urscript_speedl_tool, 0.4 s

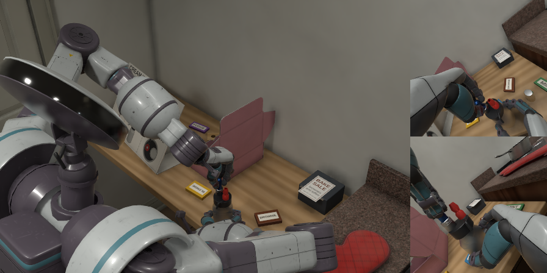R 18 1230 1181, 10 38 92, 99 0 -11, 59, tips 21 16 153, 29 96 155, 6 96 154. L 7 1093 1199, -4 99 10, -65 5 -76, 7, tips 21 -43 153, 34 -70 154, 8 -72 154. Base. Camera 1299, -2 60 80, 100 3 0

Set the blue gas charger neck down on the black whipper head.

speedl(in_tool([0.000, 0.000, 0.000, 0.00, 0.00, 0.00]), a=5) # right
rq_move(159) # right
set_thumb([0.000, 0.000, 0.000]) # right
set_index([0.000, 0.000, 0.000]) # right
set_middle([0.000, 0.000, 0.000]) # right
speedl(in_tool([0.000, 0.000, 0.006, 0.00, 0.00, 0.00]), a=5) # left
rq_move(255) # left
set_thumb([0.000, 0.000, 0.000]) # left
set_index([0.000, 0.000, 0.000]) # left
set_middle([0.000, 0.000, 0.000]) # left
set_base([0.000, 0.000, 0.000])
